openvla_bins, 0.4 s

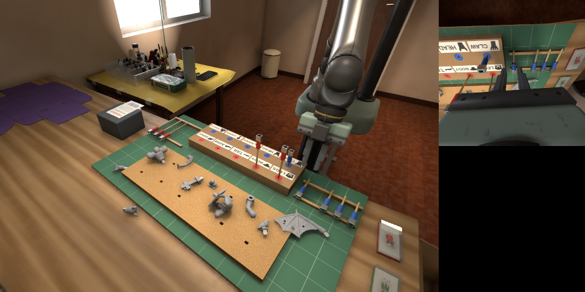R 238 44 595, -15 90 41, 82 35 -45, 22. Base. Camera 491, 0 -79 -61

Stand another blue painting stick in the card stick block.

120 159 122 170 137 138 50 128 128 128
